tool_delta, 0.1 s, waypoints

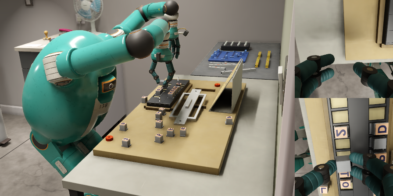R 39 442 1360, -2 100 2, 92 2 -38, 16, tips 0 -17 145, 12 16 146, -12 16 147. L 104 401 1615, 1 100 -1, -44 0 -90, 27, tips 0 22 145, 12 -22 146, -12 -22 146. Base. Camera 539, -2 36 93, 100 6 0

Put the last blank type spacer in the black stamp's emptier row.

R499501511500500501485t500503499i500497500m500498499 L500500500501500501501t500500500i500500500m500500500 B500500500
